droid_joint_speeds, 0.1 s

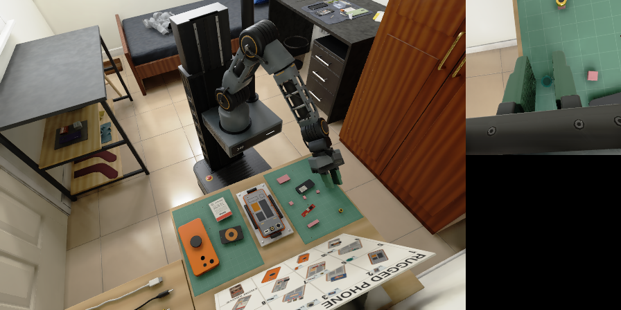R joints -14 22 117 69 -18 127, 589 76 34, 75 -11 -65, -15 -99 -1, 22. Torso joints 369. Base. Camera 825 -391 749, -58 27 -77, 51 86 -8

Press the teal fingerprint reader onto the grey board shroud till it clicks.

[0.00, 0.01, -0.01, -0.02, 0.00, 0.02, 0.77, 0.000, 0.000, 0.000, 0.00]
